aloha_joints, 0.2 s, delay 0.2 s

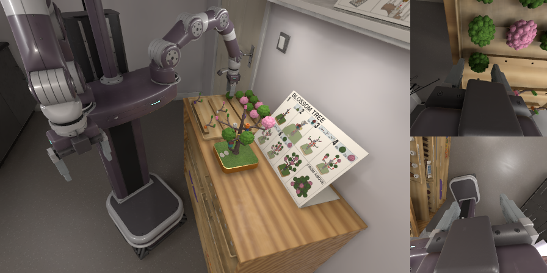R joints 15 -1 21 124 0 36 -15, 323 -256 268, 0 0 -100, 0 -100 0, 94. L joints 89 56 16 73 0 34 -35, 70 666 68, 0 0 -100, 81 -58 0, 64. Torso joints 771. Base. Camera 788 -317 701, -52 56 -65, 70 71 6
[1.550, 0.985, 0.281, 1.278, 0.001, 0.593, -0.603, 0.68, 0.256, -0.015, 0.364, 2.163, 0.001, 0.631, -0.257, 1.00, 0.771, 0.000, 0.000, 0.000]

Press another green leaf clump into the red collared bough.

[1.549, 1.050, 0.291, 1.237, -0.003, 0.557, -0.598, 0.68, 0.257, -0.014, 0.364, 2.163, 0.001, 0.631, -0.258, 1.00, 0.771, 0.000, 0.000, 0.000]
